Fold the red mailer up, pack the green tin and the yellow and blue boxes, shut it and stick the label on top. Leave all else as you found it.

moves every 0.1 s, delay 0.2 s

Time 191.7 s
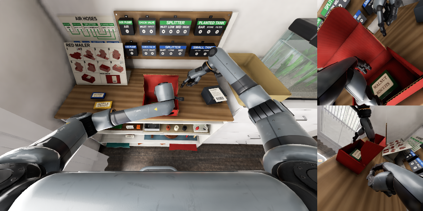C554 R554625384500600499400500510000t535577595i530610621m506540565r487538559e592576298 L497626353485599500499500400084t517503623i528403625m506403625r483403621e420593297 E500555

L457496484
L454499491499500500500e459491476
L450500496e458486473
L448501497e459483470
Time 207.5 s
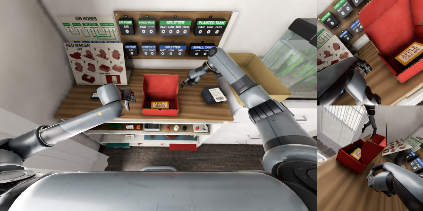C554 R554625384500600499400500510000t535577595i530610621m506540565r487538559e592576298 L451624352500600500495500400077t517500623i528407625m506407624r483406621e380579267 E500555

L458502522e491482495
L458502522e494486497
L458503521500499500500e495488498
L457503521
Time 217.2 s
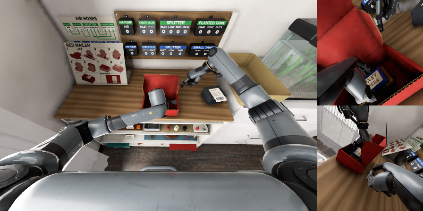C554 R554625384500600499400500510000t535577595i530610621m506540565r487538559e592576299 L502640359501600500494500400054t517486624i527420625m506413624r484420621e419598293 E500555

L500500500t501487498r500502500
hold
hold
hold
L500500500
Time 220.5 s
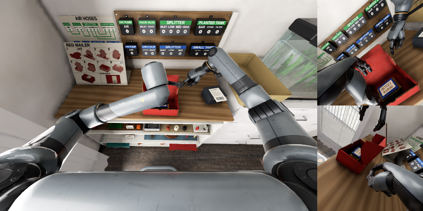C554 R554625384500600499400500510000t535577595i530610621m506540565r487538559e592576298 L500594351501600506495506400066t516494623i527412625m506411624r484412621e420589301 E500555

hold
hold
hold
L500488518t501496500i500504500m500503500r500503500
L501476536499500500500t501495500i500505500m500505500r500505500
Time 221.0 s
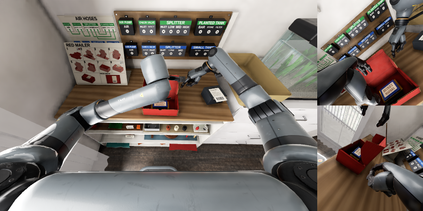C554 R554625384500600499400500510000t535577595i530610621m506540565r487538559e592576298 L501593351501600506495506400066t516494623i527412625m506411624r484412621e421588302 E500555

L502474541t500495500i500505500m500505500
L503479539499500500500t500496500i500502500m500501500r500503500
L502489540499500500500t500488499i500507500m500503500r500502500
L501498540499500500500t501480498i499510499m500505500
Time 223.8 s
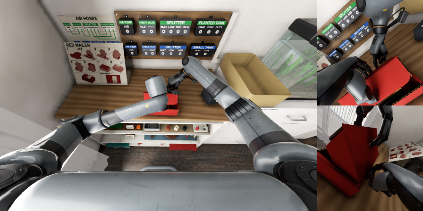C554 R524637384500600499400500499000t535577595i530610621m506540565r487538559e576581305 L501617357501600506494506400054t517489624i527419625m506418624r485422621e419594296 E500555

L499515501507500500500t501497500m500499500
L499513497511500499500t501497500
L499512493514500499500
L499512491516500499500t500493500i500503500m500502500
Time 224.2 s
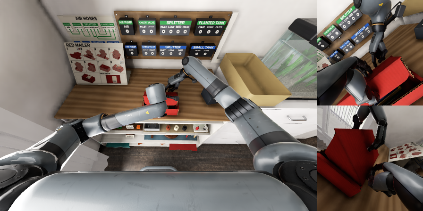C554 R524637384500600499400500499000t535577595i530610621m506540565r487538559e575581305 L501622357501598518494518402057t517491623i527418624m506417624r485421621e416597292 E500555

L499510491516500499500t500492500e491505487
L500507494510500500500i500504500m500503500
L500503498t500493500i500504500m500503500
hold
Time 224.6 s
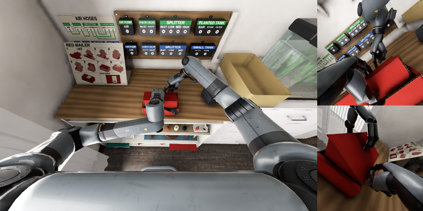C554 R524637384500600499400500499000t535577595i529610621m506540565r487538559e575581305 L501625354502593537495537407055t517488624i527418625m506417624r485421621e412599287 E500555

Lt500495500
L500501500t500497500i500502500m500502500
L502502495498499500500t500498500r500501500
L503504490495499500500
L504504490491500500500t500496500
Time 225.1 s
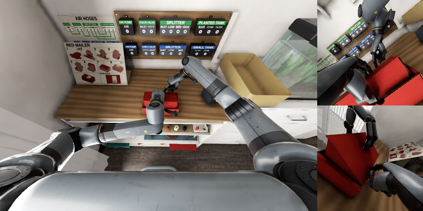C554 R524637384500600499400500499000t535577595i529610621m506540565r487538559e575581305 L501626353502593537495537407056t517489624i527418625m506416625r485421621e413600286 E500555

R501497500500500501500 L503503492488500501500t500494500i500504500
R507485500500503502500 L501503495485500501500t500502500i500499500m500502500r500496500
R513474500500506504500 L500503497485500500500t500503500e506497507
R510480499500505503500 L500502498491500500500
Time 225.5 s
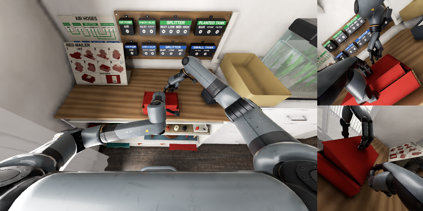C554 R524636384499600499400499500000t535577595i529610621m506540565r487538559e577581304 L502627349501597523495523403050t517485624i527420625m506417625r485422621e416601287 E500555

Lm500503500
hold
R499500500
R499499500 L500500500
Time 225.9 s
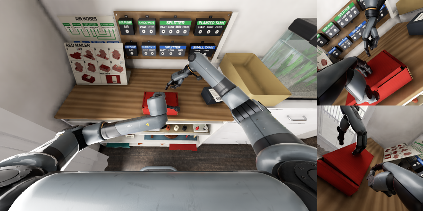C554 R528629384496600500400496505000t535577595i530610621m506540565r487538559e581581302 L502628348501599512495512401054t517488624i527418625m506418625r484418621e416600288 E500555

R499499500501500500500 L500499499
R503493499501502501500 L500501498497500501500
R511487497501504503500 L500505499492500501500
R521486493501506504500 L500508499491500500500
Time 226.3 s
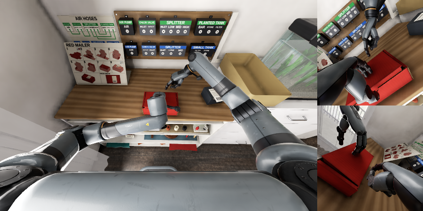C554 R528628384496600500400496506000t535577595i530610621m506540565r487538559e582581302 L502628348500599511495511401054t517488624i527418625m506419625r484418621e416600288 E500555

R529488490500507504500 L500508499493500500500
R534492487500508505500 L501505499496500500500m500500499
R537494485500508505500
R527497489500506503500 L500494498500505500500i500501500
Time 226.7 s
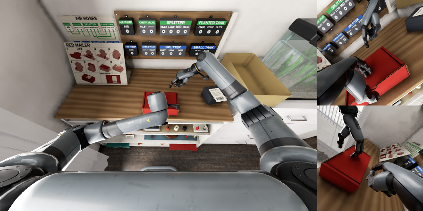C554 R537623380491600502402490515000t535577595i530610621m506540565r487538559e593583293 L502630347500600501495501400054t517488624i527418625m506418624r484418621e418600289 E500555

R511499496 L499481495502512500500m500500501
L493475496503515499500
L486480498503513499500
L473485501503513499500e465484490
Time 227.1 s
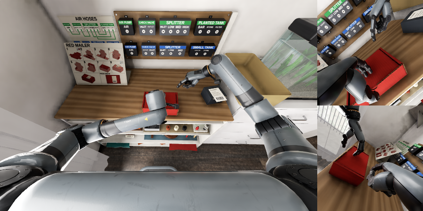C554 R546622376487599503403486522000t535577595i530610621m506540565r487538559e597583287 L501625346501600503484503401054t517488624i527418625m506418624r484418621e412598289 E500555

L461488503503515499500e453478481
L468492503502512499500e463482482
L486496501e485492491
Le497498498
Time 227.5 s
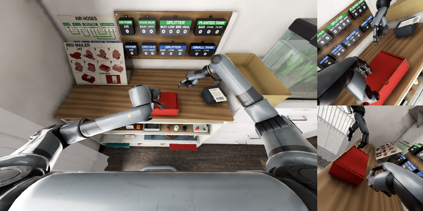C554 R546622376487599503403487522000t535577595i530610621m506540565r487538559e598583288 L488618347503600508462508408053t517488624i527418625m506418625r484418621e397590283 E500555

hold
hold
L499500500
hold
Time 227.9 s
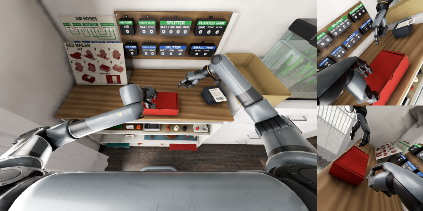C554 R546622376487599503403487522000t535577595i530610621m506540565r487538559e598583287 L488618347503600508461508408053t517488624i527418625m506418625r484418621e396590282 E500555

R499498498
R499498498500500501500
R500499499
hold
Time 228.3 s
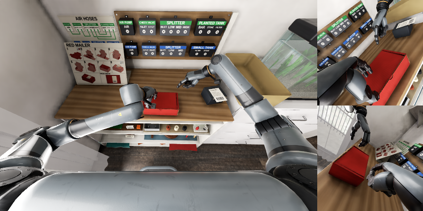C554 R546622376487599503403486522000t535577595i530610621m506540565r487538559e598584287 L488618347503600508461508408053t517488624i527418625m506418625r484418621e396590282 E500555

hold
Rt500499501
Rt499487514i500499501m500500501
Rt495461528i500497502m500501505r500501502
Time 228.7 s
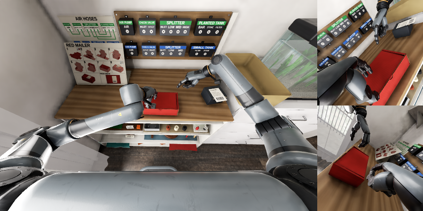C554 R546622376486599503403486522000t535577595i529610621m506540565r487538559e598584287 L488619347503600508462508408053t517488624i527418625m506418625r484418621e396590282 E500555

Rt489434529i500496503m500501506r500501504
Rt486433516m500503507r500502506
Rt486446500m500502505r500502505
Rt491469495m500502504
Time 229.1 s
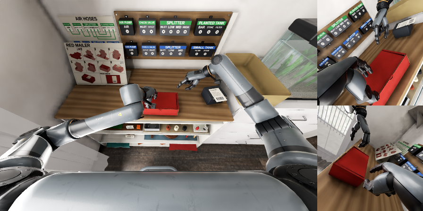C554 R546622376486599503403486522028t528529626i529607623m506541570r487538562e598584287 L487618347503600508462508408053t517488624i527418625m506418625r484418621e396590282 E500555

Rr500501502
hold
hold
hold
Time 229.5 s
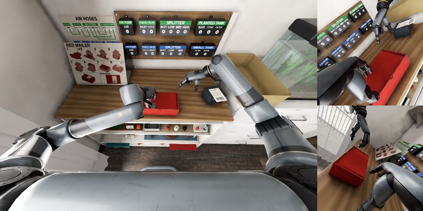C554 R546622376486599503403486522070t517488622i529606624m506543575r487540567e598584287 L488618347503600508461508408053t517488624i527418625m506418625r484418621e396590282 E500555

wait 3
Lt502499500i500498500m500499500
Lt525486500i501485499m500491501r500497500
Lt548464489i504464491m500475502r498483500
Lt551442472i505454482m500445489r497464495
Lt526431457i505459477m500443479r495448480
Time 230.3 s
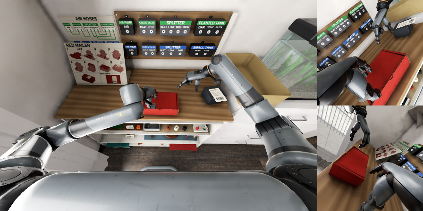C554 R546622376486599503403486522071t517487622i529606624m506543575r487541567e598584287 L488619347503600508462508408054t543476624i528402623m506408627r484412622e396590282 E500555

Lt494441460i503474481m500459476r496458477
Lt481464476m500482485
Lt488487492i501495495m500494494
Lt494500503i499504504m500514511r500503503
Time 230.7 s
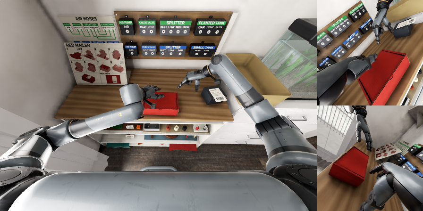C554 R546622376486599503403486522071t517487622i529606624m506543575r487541567e598584287 L488618347503600508462508408031t565402576i533360599m506350604r479359601e396590282 E500555

Lt494509511i498514513m500570522r504539521
Lt487516516i497525519m500605490r508588508
Lt479518514i498521515m500587451r508596463
L500500500t482513507i499513508m500542442r504562444
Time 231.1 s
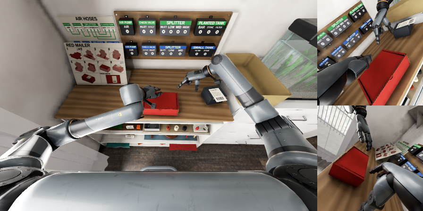C554 R546622376486599503403486522071t517487622i529606624m506543575r487541567e598584287 L488619347503600508462508408000t552410588i531377614m506439613r485425618e396590282 E500555

Li499509504
Lt496505503
Lt498503502m500500497r500500494
Lr500499495
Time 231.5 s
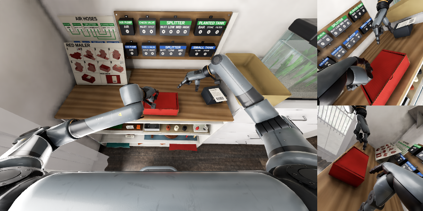C554 R546622376486599503403486522071t517487622i529606624m506543575r487541567e598584287 L487619347503600508462508408000t537420593i530389620m506460566r487463565e396590282 E500555

Lt499501502r500499496
Lt499501500
hold
Rt500503501i500497501 Lt500500499
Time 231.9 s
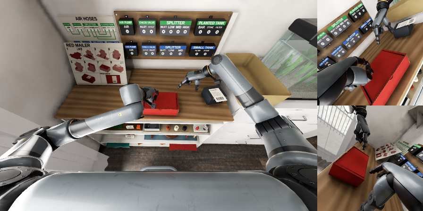C554 R546622376486599503403486522071t517487622i529606624m506543575r487541567e598584287 L488619347503600508462508408000t535423595i530389620m506460565r487462560e396590282 E500555

R503499495500504501500t500512502i499489502 L497501503501505500500
R507498489500511502500t500518501i499484501 L491503508501512499500
R509498484500516504500t500515501i499487500 L487504511501516499500
R510497482501517504500t500511500i499490500 L486504512501518498500
R512497482501516504500t500511500i499489500 L487504514501518498500
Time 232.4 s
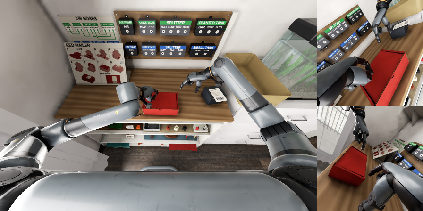C554 R548621372484599505408483536047t517503624i528590625m506543575r487541567e603586279 L484620350505600508448510415000t535423595i530389620m506460565r487462560e391586281 E500555

R513497483501516505500t500513500i499488500 L488505515501518498500
R514498483501516505500t500511500i499489500 L488505515501518498500
R514498483502515505500t500508500i499489500 L489504515501518498500
R515497482502515506500t500507500i500495500e511500462 L490504515501517499500
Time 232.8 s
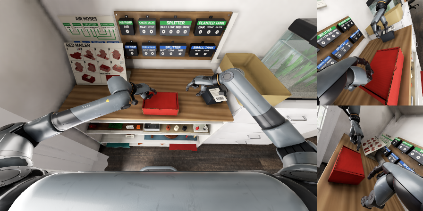C554 R554619364480597512421477557027t517517624i526577625m506543575r487541567e610587263 L479622356510599508427512433000t535423595i530389620m506460565r487462560e386577281 E500555

R517497482502516506500t500497500 L490504515501517499500
R518498483503515506500t500507498i499488497m500500499r500500499 L491504516501518498500
R518499484503515506500t500502500i500498500m500501500r500499500 L492503516501518498500
R519500485503515506500t500507499i499494499r500500499 L493504516501518499500
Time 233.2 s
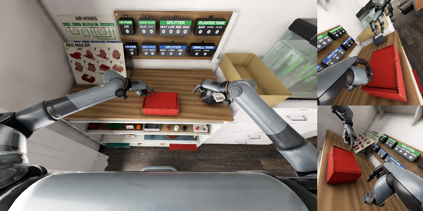C554 R561618357475594521439468573019t517520624i526569625m506543575r487541567e613588245 L475624364514599506412515455000t535423595i530389620m506460565r487462560e386570287 E500555

R520500485504514506500t501515497i499488497m500500497r500500497 L494504516501518499500
R521500486505514507500t500499500i500503500m500500501r500501500 L496503511501513499500
R522501487506514507500m500500501r500500501 L499500504500506499500
R516501490504510505500i501510502m500500502 L499500500
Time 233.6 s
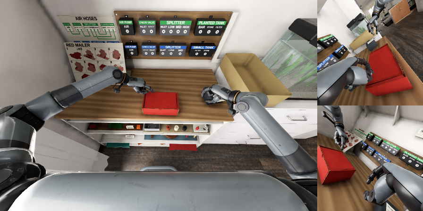C554 R570617350472590533461458582003t518532622i525559623m506544573r487540565e610591228 L473625370517598504404517478000t535422595i530389620m506460565r487462560e392571293 E500555

R507501496
R501501500500501501500
hold
hold
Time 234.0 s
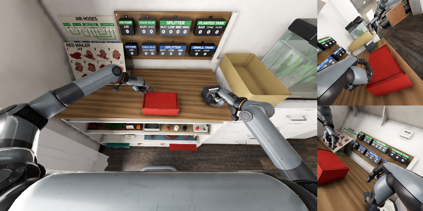C554 R574618348471587539471453583016t517523623i526569625m506544575r487540566e607593222 L473625370517598503404518479000t535422595i530389620m506460565r487462560e392571293 E500555

hold
hold
L501500499
L501500500
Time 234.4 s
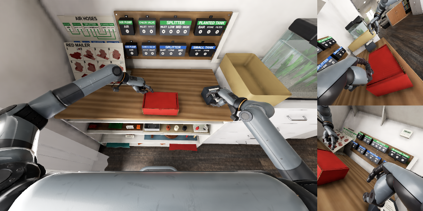C554 R574618348471587539471453583017t517523623i526569625m506544575r487540566e607593222 L473625370517598503404518479000t535422595i530389620m506460565r487462560e392571293 E500555

hold
hold
hold
R500500500501500500500
R500501501502501501500e502497499
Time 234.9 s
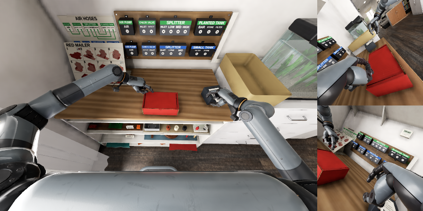C554 R574618348471587539471453583017t517523623i526569625m506544575r487540566e607593222 L473625370517598503404518479000t535422595i530389620m506460565r487462560e392571293 E500555

R501503502502502504500e505493498 Le499496501
R503505503504503507500e508489498
R505508503506504509500e510485497
R508509502507505510500e512482497
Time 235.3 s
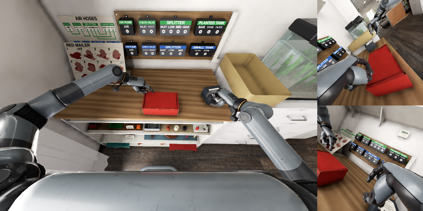C554 R574619349467584543476448582017t517523623i526569625m506544575r487540566e609590221 L473625370517598503404517479000t535422595i530389620m506460565r487462560e392570293 E500555

R514510500507508510500e513478497
R519510498507510510500
R524509495508510510500e511478498
R528509494508511508500e512476499
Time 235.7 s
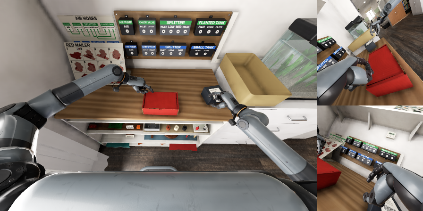C554 R580623350461573556493437578017t517523623i526569625m506544575r487540566e613582219 L473625370517598503404518479000t535422595i530389620m506460565r487462560e392570293 E500555

R528508493507511506500e510479502
R525506492506509505500e507484501
R521503493504507503500e504489500
R513501496503505502500e502494500
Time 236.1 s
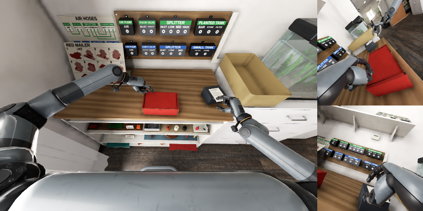C554 R593626347464562570513429569017t517523623i526569625m506544575r487540566e618572220 L473625370517598503404518479000t535422595i530389620m506460565r487462560e392570293 E500555

R506501498
hold
R500500500
hold
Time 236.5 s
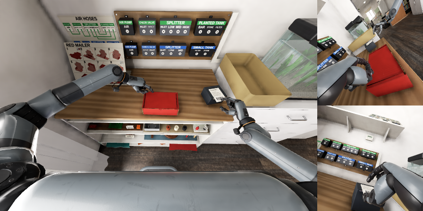C554 R595626346466560572516428567017t517523623i526569625m506544575r487540566e619570220 L473625370517598503404518479000t535422595i530389620m506460565r487462560e392570293 E500555

hold
R505504500503501503500
R512510500508501508500
R515513500511501510500
R515513500512501511500
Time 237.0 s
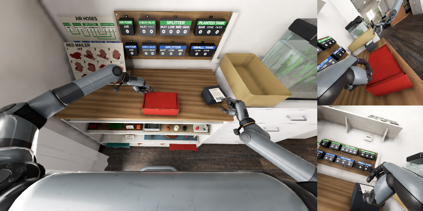C554 R598628346464554576521425563017t517523623i526569625m506544575r487540566e619572222 L473625370517598503404518479000t535422595i530389620m506460565r487462560e392570294 E500555

R512513502511501510500
R510512505509501508500
R505509511506501506500
R499506518503500504500
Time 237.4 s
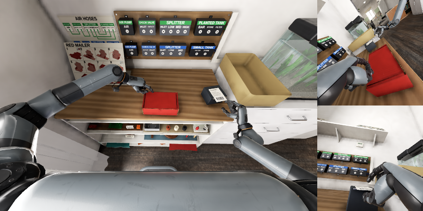C554 R603633347458535584533420550017t517523623i526569625m506544575r487540566e616581228 L473625370517598503404518479000t535422595i530389620m506460565r487462560e392570294 E500555

R497503521
R497501519
R496501515
R497500514
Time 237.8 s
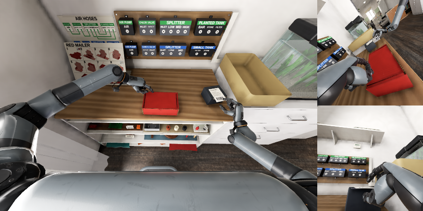C554 R603634355457531585535419548017t517523623i526569625m506544575r487540566e613587235 L473625370517598503404518479000t535422595i530389620m506460565r487462560e392570293 E500555

R498500510
hold
hold
hold
